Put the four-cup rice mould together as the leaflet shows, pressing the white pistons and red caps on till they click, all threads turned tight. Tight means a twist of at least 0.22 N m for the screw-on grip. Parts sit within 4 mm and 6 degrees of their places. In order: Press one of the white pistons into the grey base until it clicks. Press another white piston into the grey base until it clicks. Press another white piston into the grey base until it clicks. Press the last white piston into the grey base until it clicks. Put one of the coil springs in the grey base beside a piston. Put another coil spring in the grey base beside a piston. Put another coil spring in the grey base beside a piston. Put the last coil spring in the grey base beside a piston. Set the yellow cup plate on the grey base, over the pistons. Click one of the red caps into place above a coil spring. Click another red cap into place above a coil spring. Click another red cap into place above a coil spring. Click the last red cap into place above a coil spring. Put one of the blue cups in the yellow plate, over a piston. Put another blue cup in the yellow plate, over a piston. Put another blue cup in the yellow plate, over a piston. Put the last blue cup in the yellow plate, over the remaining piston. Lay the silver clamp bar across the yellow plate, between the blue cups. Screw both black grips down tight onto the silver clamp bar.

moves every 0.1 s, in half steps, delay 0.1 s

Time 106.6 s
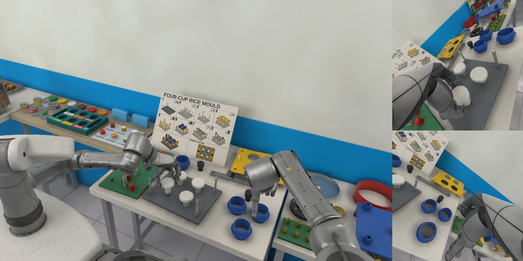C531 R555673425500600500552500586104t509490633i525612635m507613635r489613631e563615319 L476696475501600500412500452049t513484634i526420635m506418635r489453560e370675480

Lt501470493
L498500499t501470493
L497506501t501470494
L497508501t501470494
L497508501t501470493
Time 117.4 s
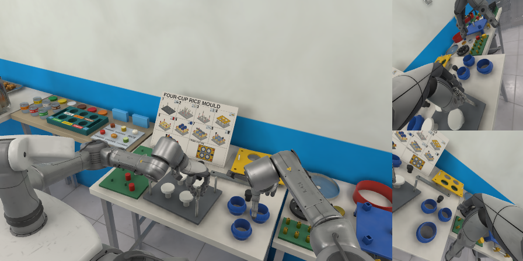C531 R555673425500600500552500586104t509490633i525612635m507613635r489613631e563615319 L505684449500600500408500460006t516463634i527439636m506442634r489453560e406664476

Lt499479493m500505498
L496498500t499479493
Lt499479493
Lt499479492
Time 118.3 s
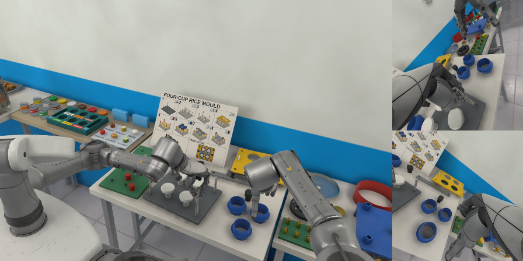C531 R555673425500600500552500586104t509490633i525612635m507613635r489613631e563615319 L505685449500600500408500460006t516463634i527439636m506442635r489453560e406665476

L498508499t499480493
L496510498t499480493
L496508498t498480493
Lt498480493
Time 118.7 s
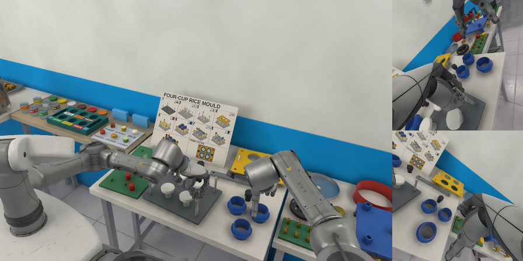C531 R555673425500600500552500586104t509490633i525612635m507613635r489613631e563615319 L505688449500600500408500460006t516463634i527440636m506442634r489453560e405667476

Lt498479493
Lt498479493
Lt498479493
L498510499t498479492
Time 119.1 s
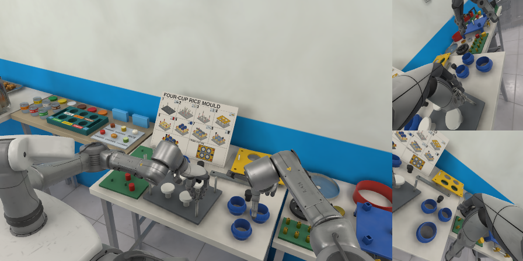C531 R555673425500600500552500586104t509490633i525612635m507613635r489613631e563615319 L505688449500600500408500460006t516463634i527440636m506442634r489453560e405667476

L498534499t498479492
L497558501t498479492
L496576500t498479492
L498574499t499489497i498508497m500502499
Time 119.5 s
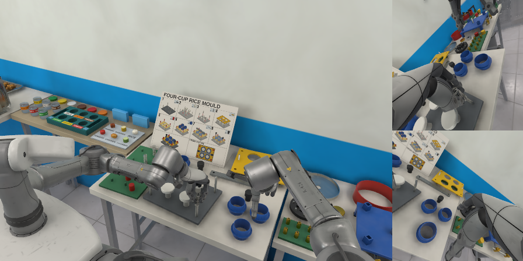C531 R555673425500600500552500586104t509490633i525612635m507613635r489613631e563615319 L505697449500600500408500460006t516463634i527440636m506442634r489453560e403674474

L498560499500498500500t500499500i500499500m500499500
L498536499t500501500
L496516498i500499500m500499500
L496492498m500499500
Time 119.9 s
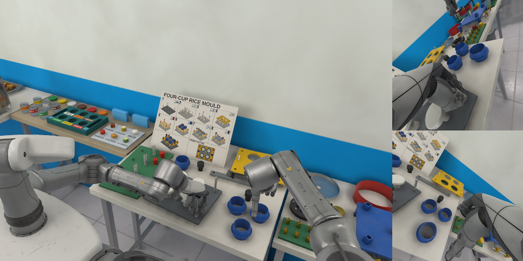C531 R555673425500600500552500586104t509490633i525612635m507613635r489613631e563615319 L505709449500600500409500460010t516465634i527438636m506441635r489453560e401679472

L496472500500498500500t500500499i500499500m500499500
L497458501t499504500i499495500m500494500e511472510
L498454499t499508500i500489499m500487500r500502505
L498452499t499509500i499489499m500487500r500503507
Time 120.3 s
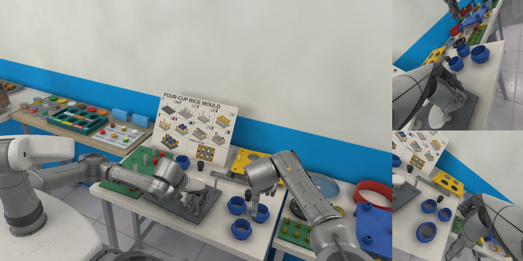C531 R555673425500600500552500586104t509490633i525612635m507613635r489613631e563615319 L505703449500600500409500459015t516467634i527435636m506437635r489453560e403675473

L498452499t499504500i499493500m501493501r500503507
L494454504t500499500i499500500m501500500r500501506
L490454511t500501500i499499500m500499500
L480458532500496500500t500501500m500498500r500500503
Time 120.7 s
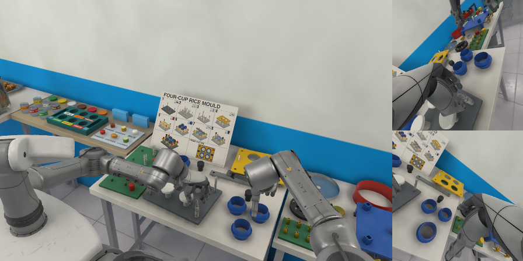C531 R555673425500600500552500586104t509490633i525612635m507613635r489613631e563615319 L505694449500600500409500459030t515473634i526427635m507427635r489457568e404671475

L466464559500494500500t500501500
L455472583500492500500
L450480593500492500500
L449486595500492500500
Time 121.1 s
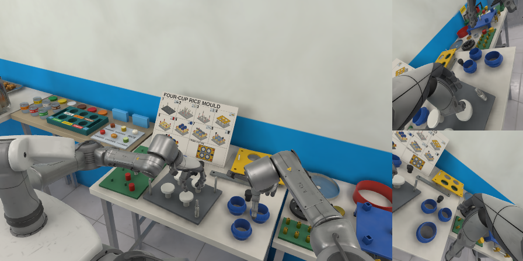C531 R555673426500600500552500586104t509490633i525612635m507613635r489613631e563615319 L498687463500600500411500455032t515473634i525426635m507426635r489457571e393666480

L447490594500490500500e435484519
L447494594500490500500
L446496596500490500500
L448498597500492500500
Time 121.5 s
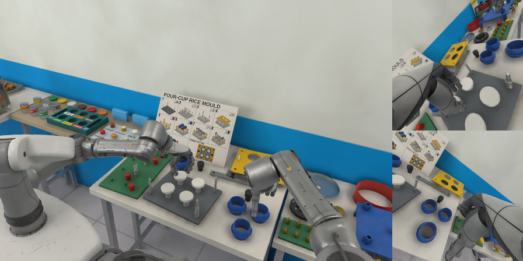C531 R555673425500600500552500586104t509490633i525612635m507613635r489613631e563615319 L487685484500600500414500449032t515473634i525426635m507426635r489457571e379663483

L448500597502492501500
L447504594502490501500
L448504592501490498500
L447506594501492498500
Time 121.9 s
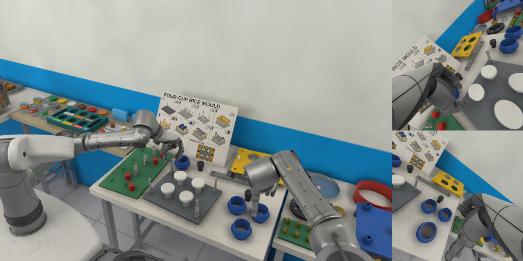C531 R555673425500600500552500586104t509490633i525612635m507613635r489613631e563615319 L476686505499600500418499443032t515473634i525426635m507425635r489457571e369661484

L446510596500492500500
L449512595502490501500
L450516593503490499500
L450520593503490499500
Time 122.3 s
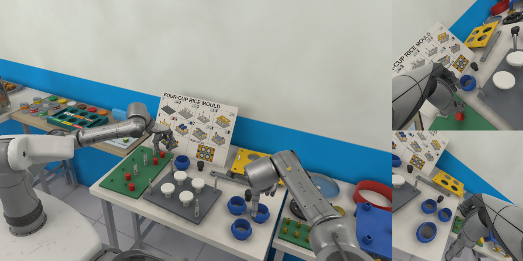C531 R555673426500600500552500586104t509490633i525612635m507613635r489613631e563615319 L465688525500600500421499438032t515473634i525426635m507425635r489457571e363660484

L449524591500490500500e488492501
L452532583500492500500
L458540577503492499500
L468544556503492499500
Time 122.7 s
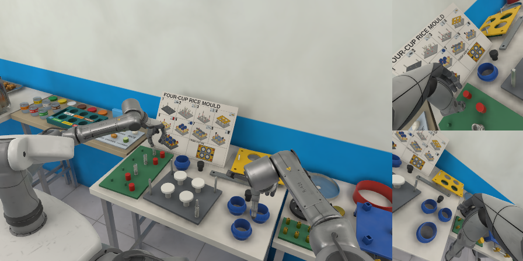C531 R555673426500600500552500586104t509490633i525612635m507613635r489613631e563615319 L455694544500600499425499433032t515473634i525426635m507425635r489457571e360660484

L483536530
L494522508
hold
hold
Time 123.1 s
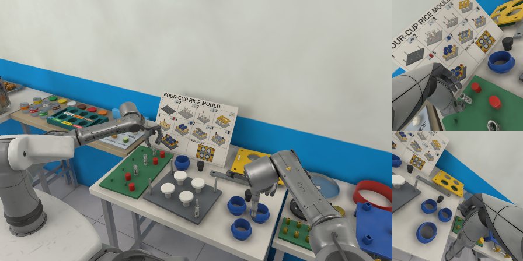C531 R555673426500600500552500586104t509490633i525612635m507613635r489613631e563615319 L452701551500600500427500431032t515473634i525426635m507425635r489457571e360662484

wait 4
L499498497
hold
L499500497
hold
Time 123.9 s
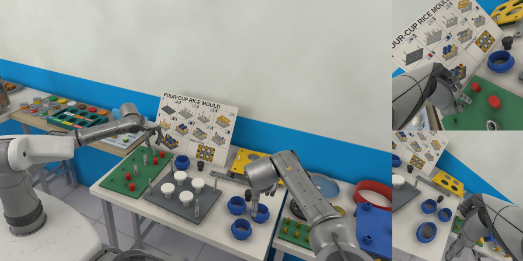C531 R555673426500600500552500586104t509490633i525612635m507613635r489613631e563615319 L452701550500600500427500431032t515473634i525426635m507425635r489457571e361663484

hold
L498512499
L500526500t500498500i500501500m500502500
L501532498t501495500i500504500m500505500
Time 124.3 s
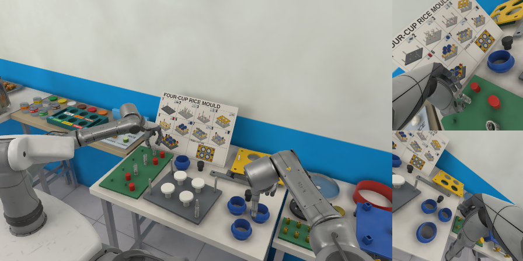C531 R555673425500600500552500586104t509490633i525612635m507613635r489613631e563615319 L452703550500600500427500431032t515473634i525426635m507425635r489457571e361664483

L499526497
L496518498t501496500i500504500m500505500
L496510498t501496500i500504500m500505500
L498504499500498500500i500504500m500505500
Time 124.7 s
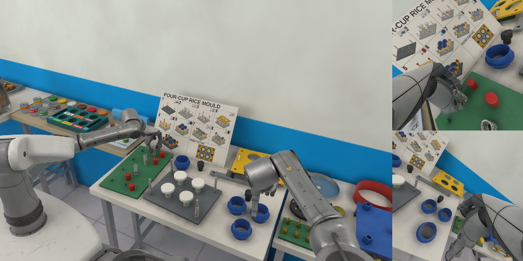C531 R555673426500600500552500586104t509490633i525612635m507613635r489613631e563615319 L453708550500600500427500431022t515469634i525429635m507431635r489457571e361666483

Lt501497500i500504500m500505500
L498498499500498500500t501497500i500504500m500505500
L499498497500498500500t501496500i500504500m500505500
L499498497500496500500t500499500i500505500m500505500
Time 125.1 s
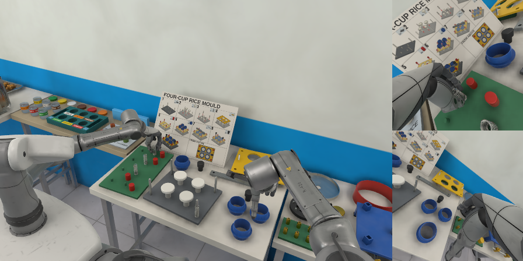C531 R555673426500600500552500586104t509490633i525612635m507613635r489613631e563615319 L452709551500600500428500430012t516465634i525435635m507438635r489457571e361667483

Lt500501500i500505500m500501500
L498498499500498500500t500495498i500502499m500502498
L498496499500498500500t502484495i499504498m499505497r500500497
L496480498t502478493i498506497m499508496
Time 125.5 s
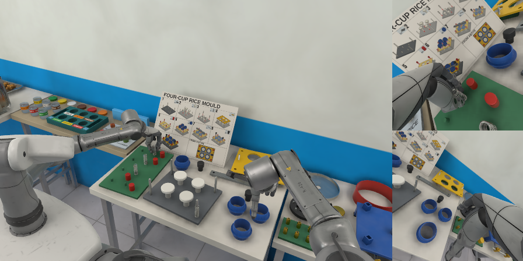C531 R555673426500600500552500586104t509490633i525612635m507613635r489613631e563615319 L453709551500600500430500429010t516465634i526438635m507439635r489457571e362667483

L500462496t501484495m499507497r500500497
L512450484t501487496m500507497r500500497
L531448469t501488496r500500497
L549450451t501487496r500500497
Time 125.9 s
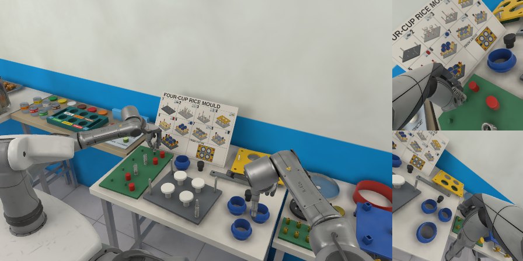C531 R555673426500600500552500586104t509490633i525612635m507613635r489613631e563615319 L454702549500600500430500428007t517461634i525436635m506440635r489457567e363663484

L565456436500502500500t500487496i499508497r500499497
L573460429t501485495i499509497m500508496r500499497
L574466427t501482494i498510497m500509496r500499497e550488502
L575470425t501480492i498511496m499510495
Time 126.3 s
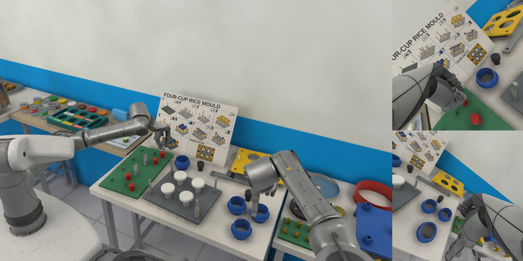C531 R555673426500600500552500586104t509490633i525612635m507613635r489613631e563615319 L467694537500600500430500429007t517462634i526437635m507440635r489456564e369662484

L575472425t501480492r500499498
L576474426500502500500t501480493
L576478426t501481493r500499499
L575478425500502500500t501481493r500499499
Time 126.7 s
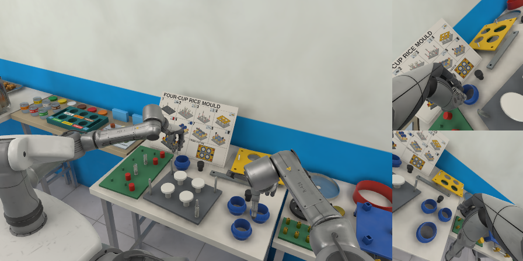C531 R555673426500600500552500586104t509490633i525612635m507613635r489613631e563615319 L483688522500600500429500429006t517461633i526437635m506440635r489455561e381661484

L575480425t500484494i497509496m500508496
L575482425t500486495i498508497m500507497
L575482425498502499500t500488496m500506497e577486480
L576486424t500486495m500507497e574486476
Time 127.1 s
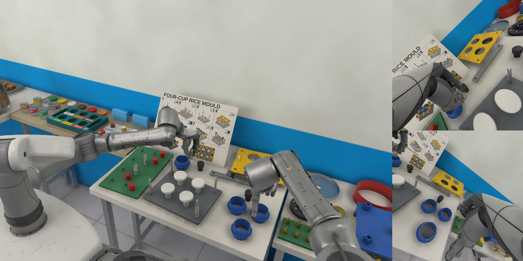C531 R555673425500600500552500586104t509490633i525612635m507613635r489613631e563615319 L502684504499600500429500430007t517462634i526437635m506440635r489454560e400659480

L575488425t500485495i498509497
L575492425501502498500t500485495
L569496432t500485495
L551506447t500485495
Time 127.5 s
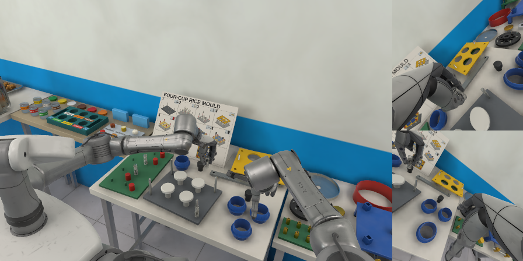C531 R555673425500600500552500586104t509490633i525612635m507613635r489613631e563615319 L517682490500600500428500431007t517462634i526437635m506440635r489454560e412657475

L530514466t500485495
L512512486t500485495
L502506496t500485495
Lt500485495
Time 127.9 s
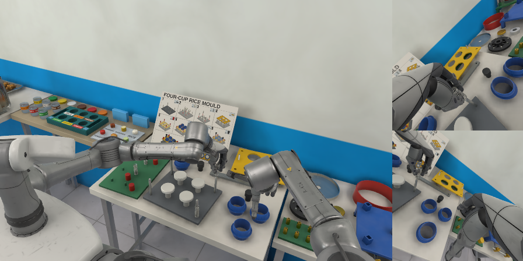C531 R555673425500600500552500586104t509490633i525612635m507613635r489613631e563615319 L525684482500600500428500431007t517462634i526437635m506440635r489454560e420658470

Lt500485495
Lt499485495
Lt499485495
Lt499485495
Lt499485495
L496498500t499485495
Lt499485495
L496496500t499485495
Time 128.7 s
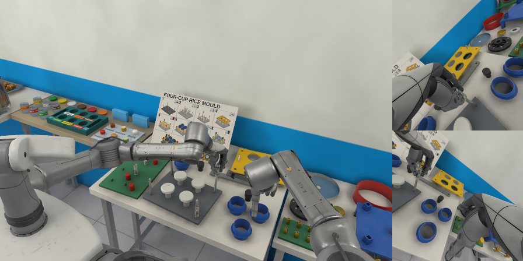C531 R555673425500600500552500586104t509490633i525612635m507613635r489613631e563615319 L525685482500600500428500431007t517462634i526437635m506440635r489454560e420658470

Lt499485495
Lt499485495
L496498498t499485495
L496502500t499485495
L493506501t499485495
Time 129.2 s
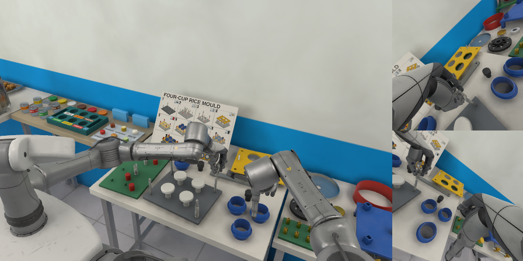C531 R555673425500600500552500586104t509490633i525612635m507613635r489613631e563615319 L525685482500600500428500431007t517462634i526437635m506440635r489454560e420658471

L494508499t499485495
L496508500t499485495
L496510498t499485495
L496510498t499485495
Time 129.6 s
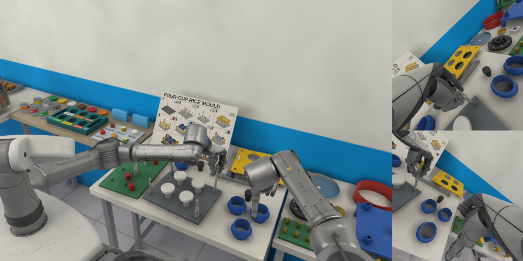C531 R555673425500600500552500586104t509490633i525612635m507613635r489613631e563615319 L525687483500600500428500431007t517462634i526437635m506440635r489454560e419660471

L496508498t498485495
Lt498485495
Lt498485495
Lt498485495i498510496
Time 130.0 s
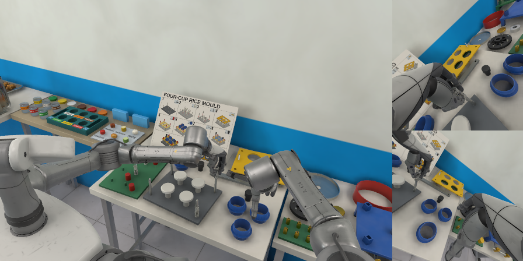C531 R555673425500600500552500586104t509490633i525612635m507613635r489613631e563615319 L524688482500600500428500431007t517462634i526437635m506440635r489454560e419661470

Lt498485495
L498510499t498485495
L498532499t498487495i498508497m500505497e500514496
L496556498t498487495e498524495
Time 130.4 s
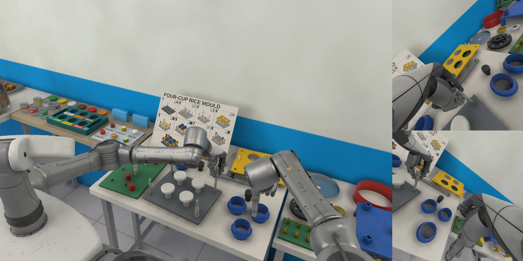C531 R555673425500600500552500586104t509490633i525612635m507613635r489613631e563615319 L525692482500600500428500431007t516462634i526438635m506440635r489454560e419662470

L496574500t498487496m500505498
L496576500500500500500t499493498i499504499m500503499
L497560501t500499500i501500500m500500501
L497536501t500501500i500499500m500499500
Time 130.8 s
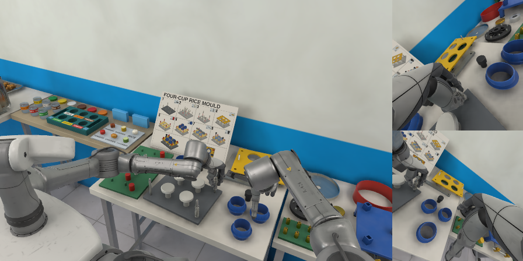C531 R555673426500600500552500586104t509490633i525612635m507613635r489613631e563615319 L525707482500600500428500431009t516463634i526437635m507440635r489454560e417670468

L496514498500498500500
L496492498i499499500m500499500
L496472498t500501500i500499500m500498500
L498458499t499504500i500495500m500494500r500500501
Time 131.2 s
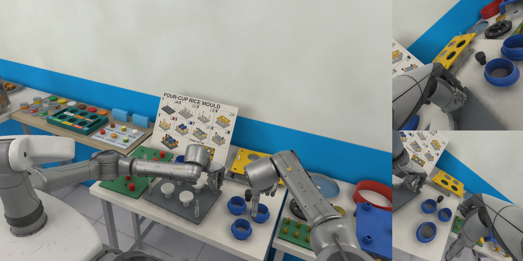C531 R555673425500600500552500586104t509490633i525612635m507613635r489613631e563615319 L524706482500600500428500430012t516465634i526435635m507438635r489454560e417670468

L498452499t499509500i500490500m500487500r500502505
L496452498t499507500i500492500m500490500r500501506
L496452498t499503500i500496500r500501506
L492452503m500499500r500501506e505470509
